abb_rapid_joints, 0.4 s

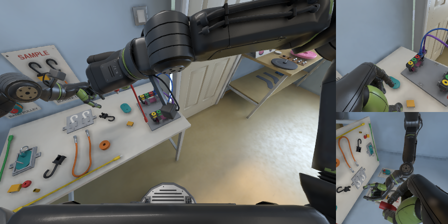R joints 123 17 -92 117 75 -34 -10, 365 158 1193, 71 35 -61, -44 90 -1, 3, tips 17 33 124, 16 58 126, 7 45 63, -10 43 55, -22 41 50. L joints 75 86 -71 118 86 -49 47, 458 307 1034, 5 -46 -89, -100 -8 -1, 22, tips 15 -21 124, 15 -73 125, 6 -43 74, -10 -40 66, -22 -39 60. Torso joints 425. Base. Head 0 50. Camera 99 3 1389, 64 0 -77, 0 -100 0
T_ROB_R: MoveAbsJ [123.3,17.0,-92.5,117.1,75.0,-34.0,-9.6], vmax, fine, tool0;
T_ROB_R: g_MoveTo 3.4;
T_ROB_R: Set_thumb [17.1,32.9,124.5];
T_ROB_R: Set_index [15.9,57.9,125.7];
T_ROB_R: Set_middle [6.8,44.8,62.6];
T_ROB_R: Set_ring [-10.0,42.7,55.4];
T_ROB_R: Set_little [-21.8,41.5,50.5];
T_ROB_L: MoveAbsJ [75.3,85.9,-71.2,117.6,85.9,-48.9,47.1], vmax, fine, tool0;
T_ROB_L: g_MoveTo 21.8;
T_ROB_L: Set_thumb [15.0,-21.1,124.3];
T_ROB_L: Set_index [15.1,-72.5,125.5];
T_ROB_L: Set_middle [6.0,-43.4,74.0];
T_ROB_L: Set_ring [-10.2,-40.5,66.0];
T_ROB_L: Set_little [-21.6,-38.9,59.9];
Set_torso [424.8];
Set_base [0.0,0.0,0.0];
Set_head [0.1,50.0];

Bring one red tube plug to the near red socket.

T_ROB_R: MoveAbsJ [116.9,16.8,-95.1,118.6,69.5,-29.7,-12.7], vmax, fine, tool0;
T_ROB_R: g_MoveTo 0.0;
T_ROB_R: Set_thumb [16.9,45.8,120.5];
T_ROB_R: Set_index [17.7,45.8,121.0];
T_ROB_R: Set_middle [6.7,44.5,63.2];
T_ROB_R: Set_ring [-10.4,42.5,55.9];
T_ROB_R: Set_little [-21.4,41.5,50.4];
T_ROB_L: MoveAbsJ [67.1,87.6,-76.4,120.2,75.1,-39.2,49.4], vmax, fine, tool0;
T_ROB_L: g_MoveTo 21.7;
T_ROB_L: Set_thumb [15.0,-21.3,124.1];
T_ROB_L: Set_index [14.9,-71.9,125.2];
T_ROB_L: Set_middle [6.1,-43.2,74.2];
T_ROB_L: Set_ring [-10.2,-40.5,66.1];
T_ROB_L: Set_little [-20.9,-39.0,59.2];
Set_base [0.1,0.2,0.0];
